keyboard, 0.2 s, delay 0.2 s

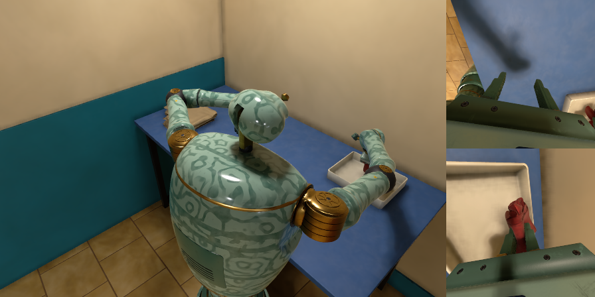R 641 876 1028, 38 85 36, 61 -52 59, 17. L 89 777 1054, 8 100 3, 93 -9 37, 60. Base. Camera 1778, -2 61 80, 100 4 0

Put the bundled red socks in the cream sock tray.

R> a5 f9 s5 x5
